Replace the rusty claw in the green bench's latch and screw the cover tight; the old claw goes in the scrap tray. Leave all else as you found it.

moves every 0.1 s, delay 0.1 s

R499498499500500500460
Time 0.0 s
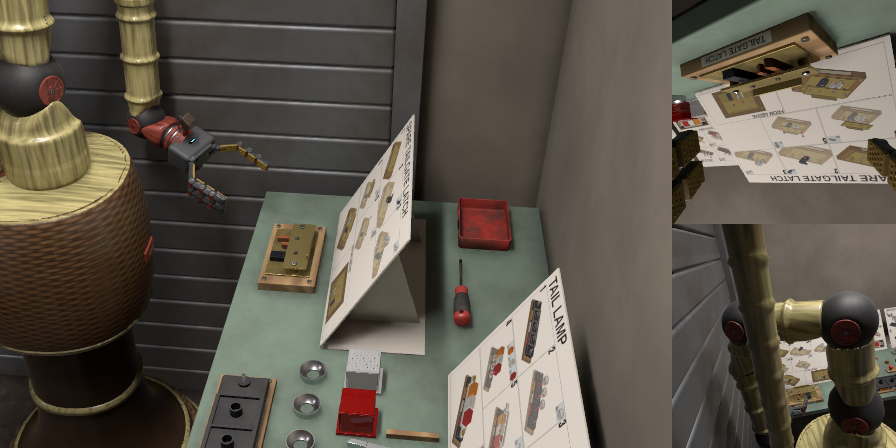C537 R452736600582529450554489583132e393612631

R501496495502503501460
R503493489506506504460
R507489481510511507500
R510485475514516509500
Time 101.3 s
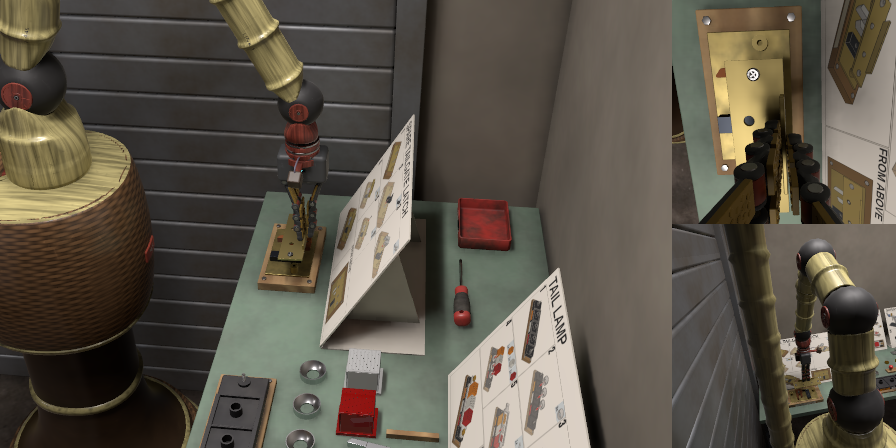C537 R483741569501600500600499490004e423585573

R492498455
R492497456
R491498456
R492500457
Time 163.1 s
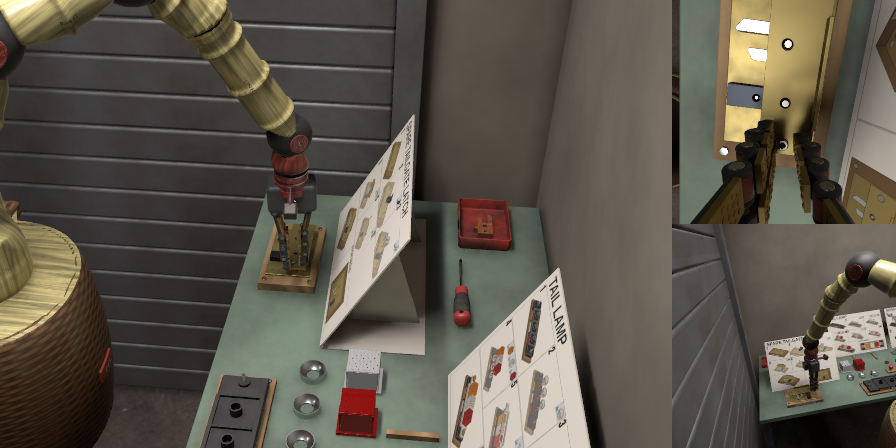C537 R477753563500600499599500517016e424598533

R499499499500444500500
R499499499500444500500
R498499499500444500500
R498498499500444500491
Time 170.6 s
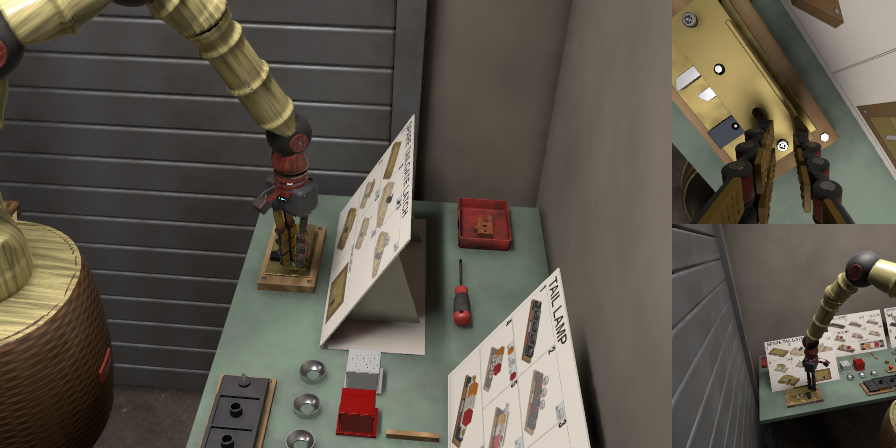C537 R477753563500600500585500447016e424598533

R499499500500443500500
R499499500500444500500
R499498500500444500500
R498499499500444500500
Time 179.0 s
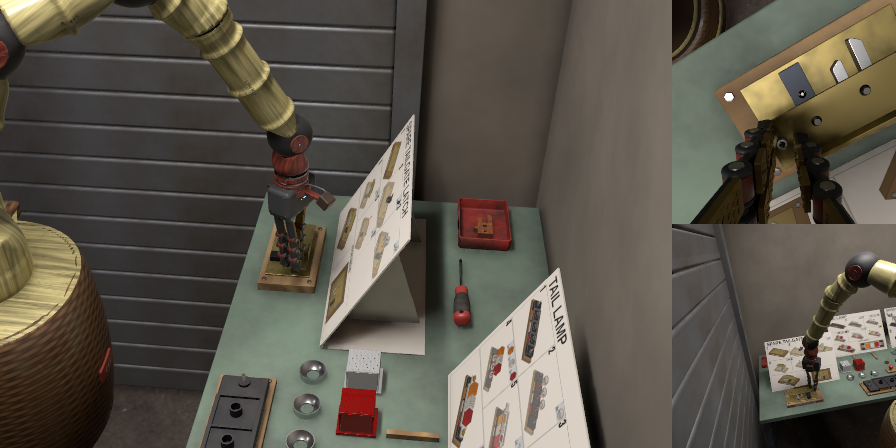C537 R477753563500600500545500589016e424598533

R499498499500447500500
R499498499500467500500
R499498499500491500500
R499498500500521500500
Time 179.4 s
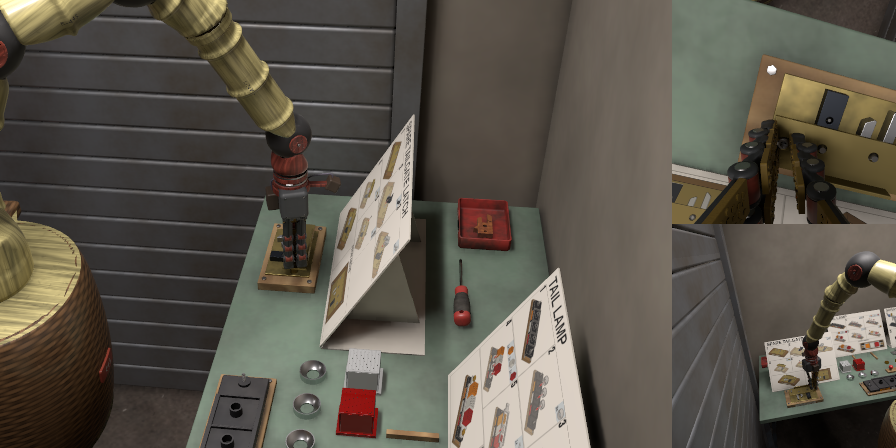C537 R477753563500600500477500597009e424598533

R500498500500544500500
R500498500500555500500
R500498499500557499500
R500498499501557499500
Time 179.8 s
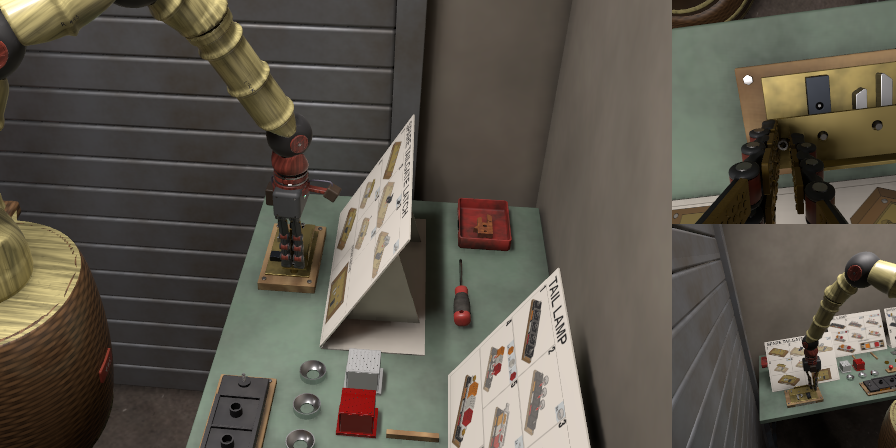C537 R477753563500600499528501596009e424598534

R500498499501556499500
R500498499500556500500
R500498499500556500500
R500498499500556500500
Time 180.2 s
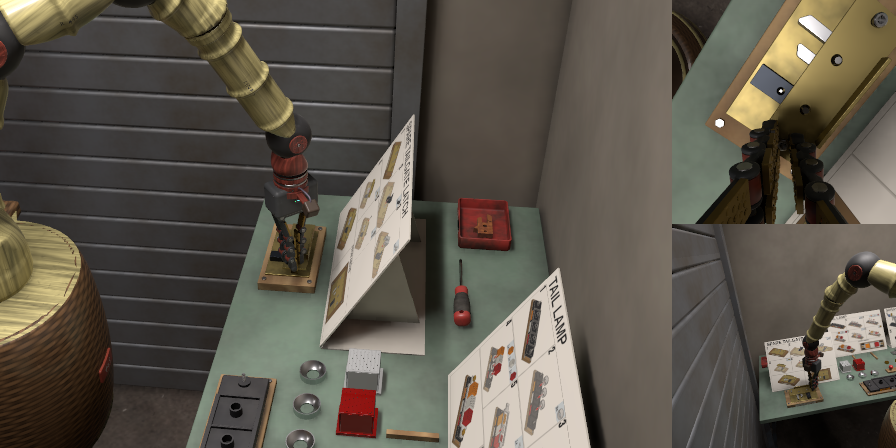C537 R477753563500600500590500545008e424598534

R500498499501557499500
R500498499501557499500
R500498499500556499500
R500498499500556500500
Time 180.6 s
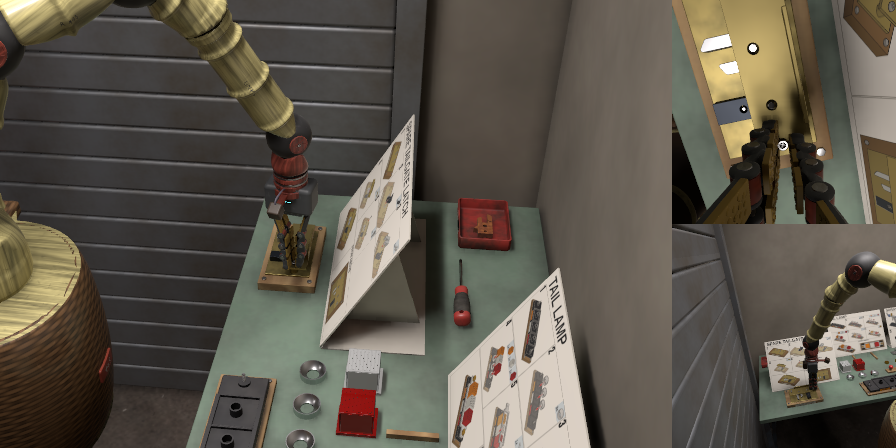C537 R477753563500600500593500464008e424598533

R499498499501556500508
R499498499501556499500
R499498499500553499500
R499497499500534500500
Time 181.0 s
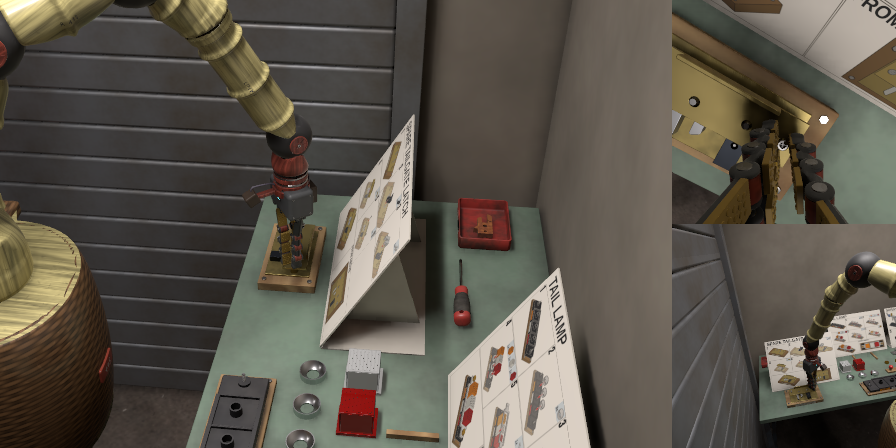C537 R477753563500600500537500407008e424598533

R500496499
hold
hold
hold
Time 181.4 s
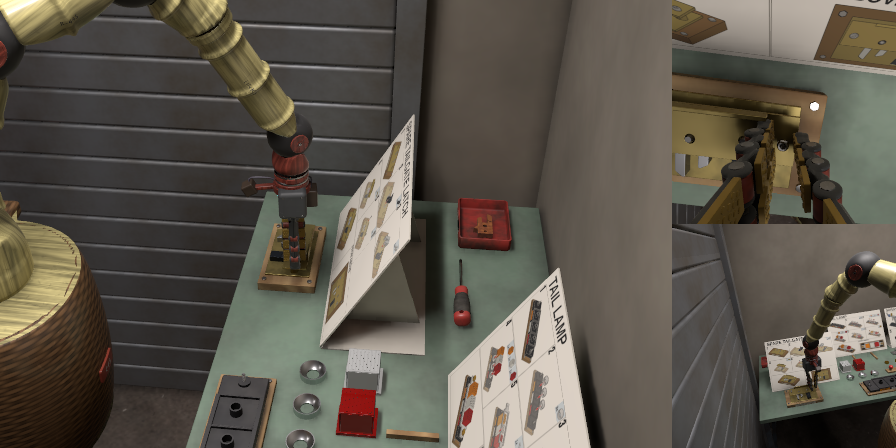C537 R477753563500600500508500400016e424598533

R498498500
hold
R499498499
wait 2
R499498499500477500500
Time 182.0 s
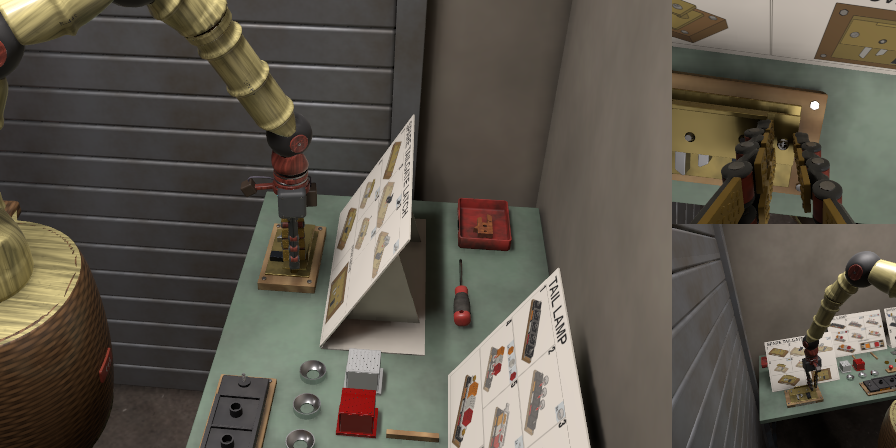C537 R477753563500600500508500400016e424598533

R499497500500454500500
R500497500500445500500
R500498499500444500500
R499499499500444500500
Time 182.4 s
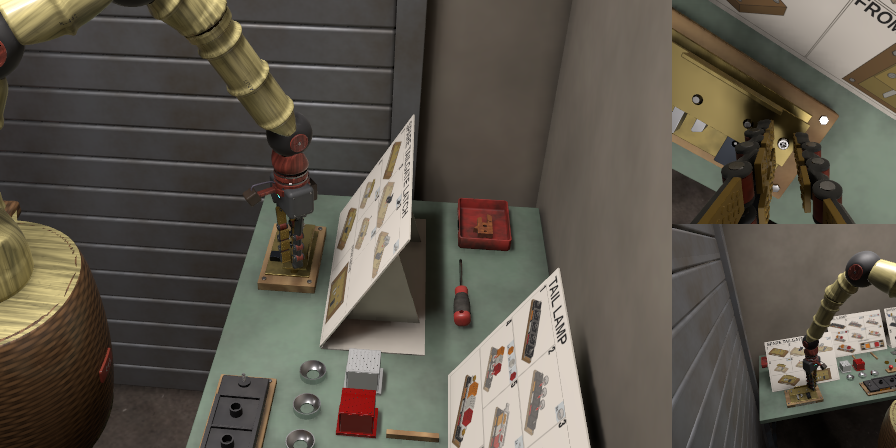C537 R477752563500600500565500424016e424598533

R499499499500444500500
R499498500500444500500
R499498500500444500500
R499499500500444500500
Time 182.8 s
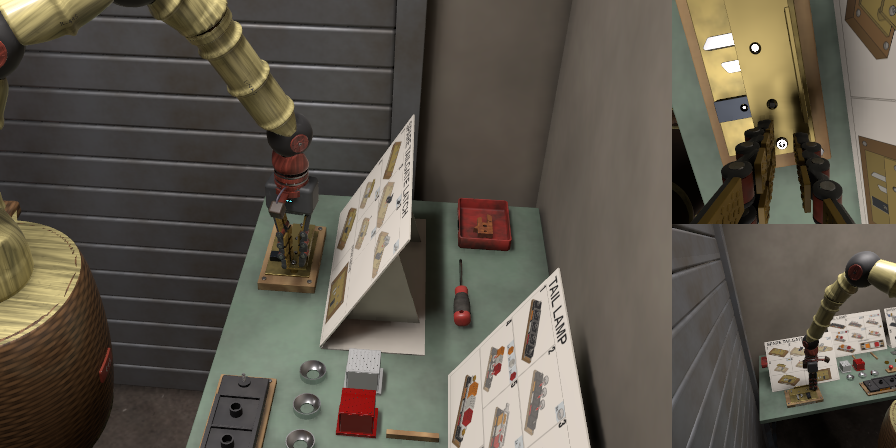C537 R477753563500600500599500486016e424598533

R499499500500443500500
R499499500500443500500
R499499499500444500500
R498499499500444500500
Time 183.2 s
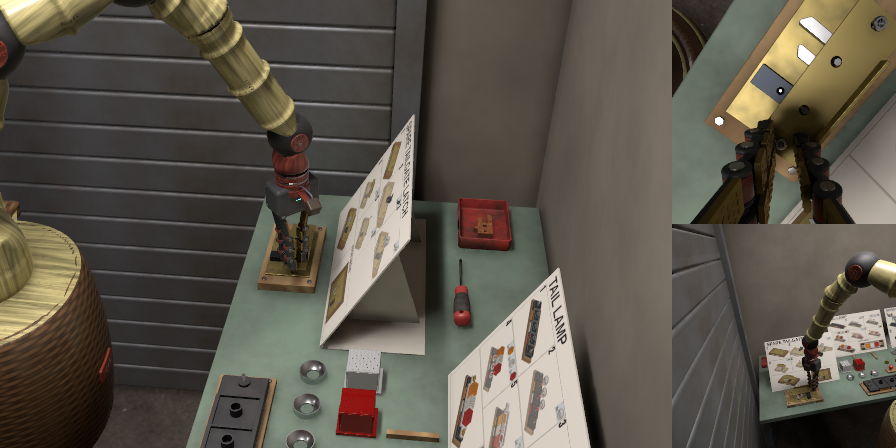C537 R478753563500600500577500564016e424598533

R498499499500444500491
R498498499500444500500
R499498499500448500500
R499498499500467500500
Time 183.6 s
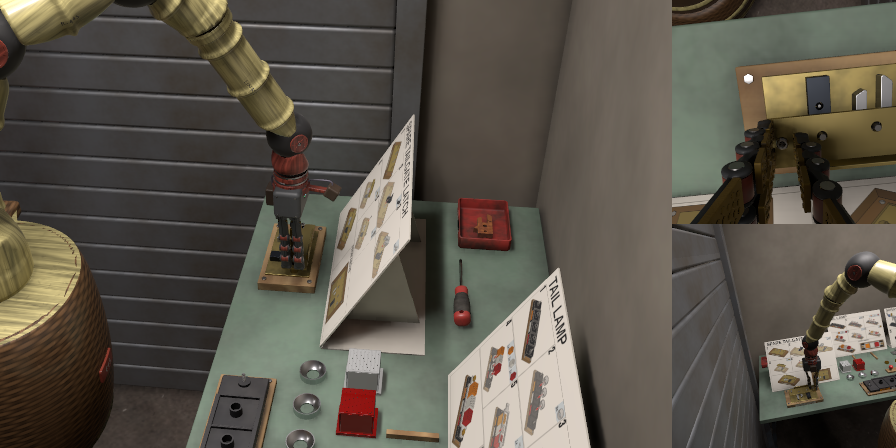C537 R477753563500600499496501600016e424598534

R499498499500491500500
R499498500501521500500
R500498499501544499500
R500498499500554499500
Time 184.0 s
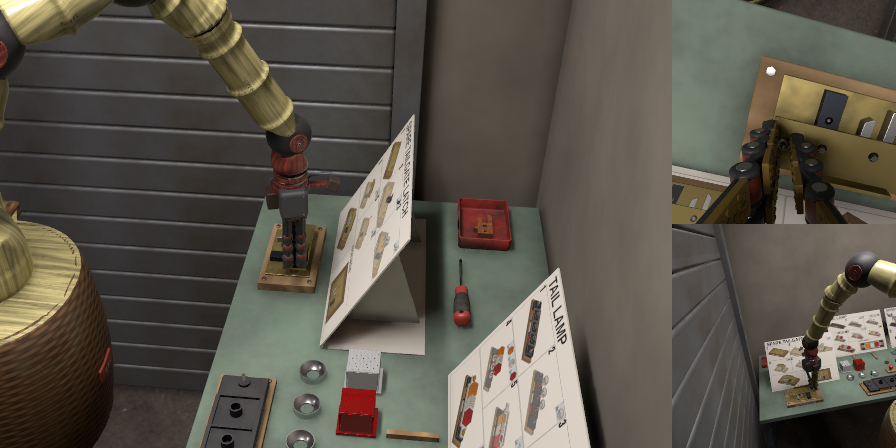C537 R477753563500600500489500599008e424598533

R500498499500556500500
R500498499500557500500
R500498499500557500500
R500498499500556499500
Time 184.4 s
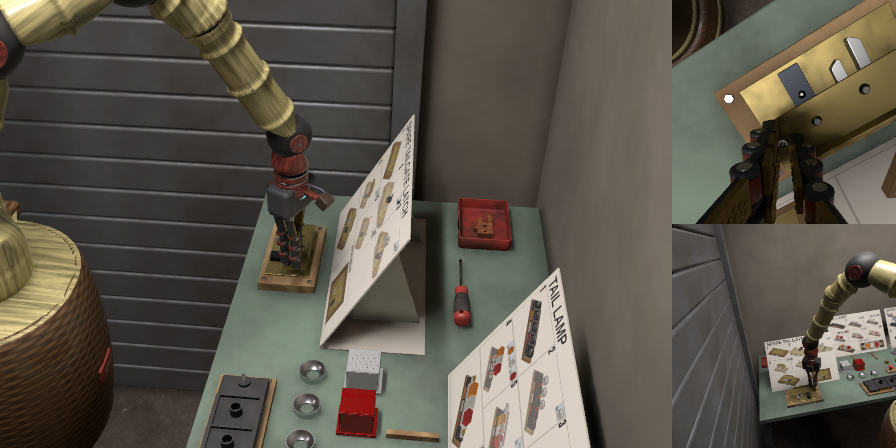C537 R477753563500600499564501577008e424598533

R500498499501556499500
R500499499501556499500
R500499499500556500500
R500499499500556500500
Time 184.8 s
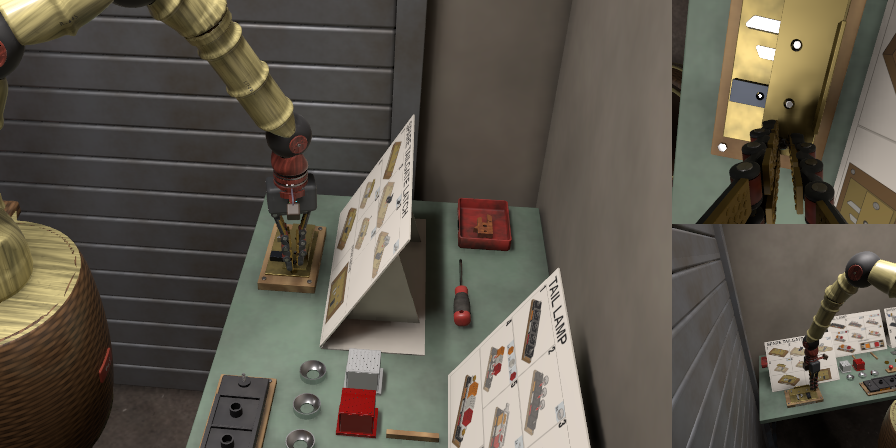C537 R477753563500600500600500505008e424598533

R500499499500556500500
R499499499501557499500
R499499499501557499508
R499498499500556499500
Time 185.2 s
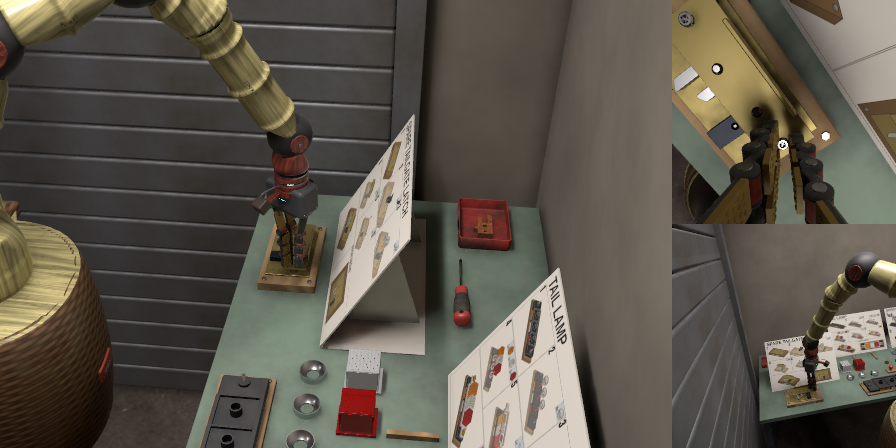C537 R477753563500600500571500430008e424598533

R499498499500552500500
R500497499500533500500
R499497499500509500500
R499497499500479500500
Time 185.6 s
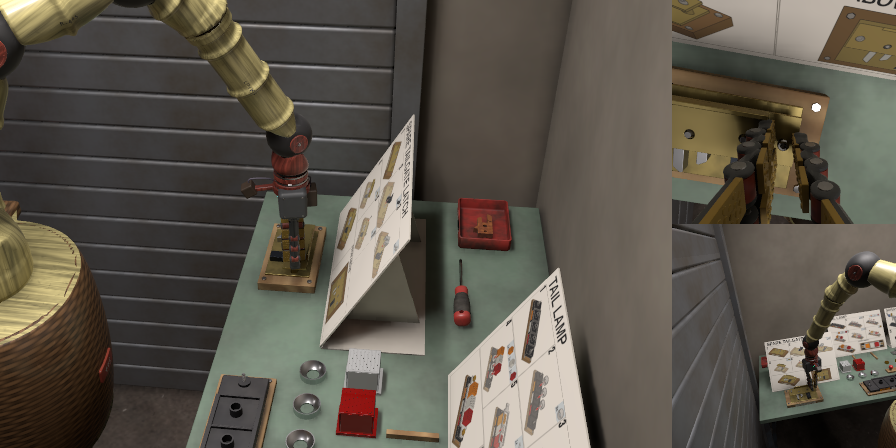C537 R478753563500600499509499400016e424598533

R498497499500456500500
R499498499500446500500
R499498500500444500500
R500498500500444500500
